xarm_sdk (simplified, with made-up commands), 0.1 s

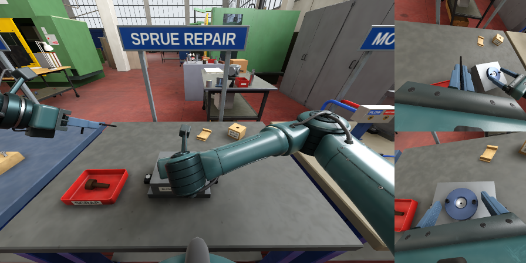R 424 59 115, 74 18 -64, 24 -97 1, 94. L 442 305 241, 67 -40 -63, -40 -91 14, 4. Base. Head 0 34. Camera 118 0 441, 82 0 -57, 0 -100 0
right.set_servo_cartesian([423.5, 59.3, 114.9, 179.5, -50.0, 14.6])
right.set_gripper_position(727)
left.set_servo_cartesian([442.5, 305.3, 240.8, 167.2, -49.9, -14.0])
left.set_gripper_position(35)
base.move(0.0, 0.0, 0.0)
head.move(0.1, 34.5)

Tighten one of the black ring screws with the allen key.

right.set_servo_cartesian([419.6, 55.0, 140.9, 179.5, -50.0, 16.6])
right.set_gripper_position(418)
left.set_servo_cartesian([442.2, 305.2, 240.9, 167.2, -50.0, -14.0])
left.set_gripper_position(0)
base.move(-0.1, 0.0, 0.0)
head.move(0.2, 34.4)
